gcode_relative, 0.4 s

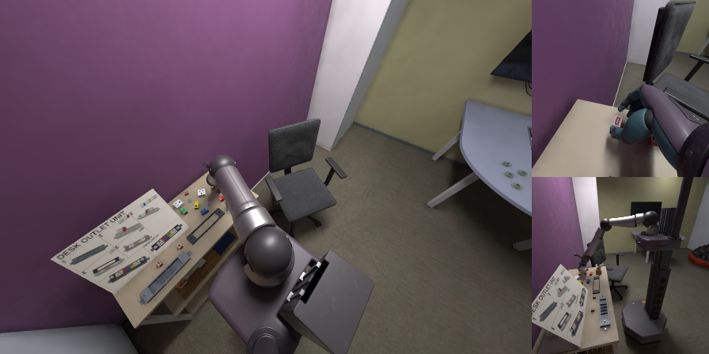R 700 -283 816, 53 -3 -85, -6 -100 0, 20, tips 15 22 124, 15 71 126, 6 43 74, -10 40 66, -21 39 59. Base. Camera -9 95 1777, 39 -46 -80, -77 -64 0

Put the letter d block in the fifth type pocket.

G91 G1 X-1.3 Y1.3 Z-10.0 A0.0 B0.0 C0.0 S9.7
M100 (thumb) 0.2 4.7 0.0
M100 (index) 0.2 -7.0 0.2
